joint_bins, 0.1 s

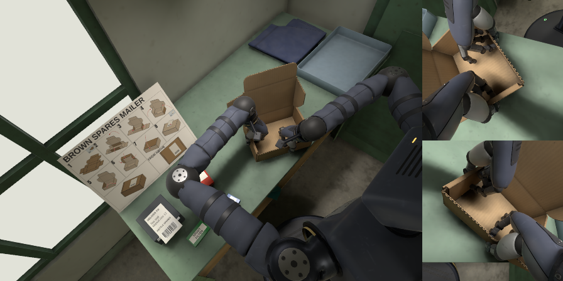R joints 83 27 -90 125 60 -95 99, 404 -35 829, -23 1 -97, 97 -4 -23, 37, tips 16 40 123, 22 55 124, 2 129 119, -12 50 121, -28 50 109. L joints 90 28 -93 94 97 -76 -35, 499 78 836, 7 40 -91, 14 90 41, 0, tips 16 -39 122, 17 -59 122, 6 -45 65, -10 -43 58, -22 -41 52. Torso joints 574. Camera 69 321 1712, 51 -11 -86, -43 -89 -14

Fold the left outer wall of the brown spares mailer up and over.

128 128 128 128 128 128 128 58 128 128 128 128 128 128 128 128 128 128 128 128 128 128 128 128 128 128 128 129 128 128 0 128 127 127 128 129 127 128 128 128 128 128 128 128 128 127 128
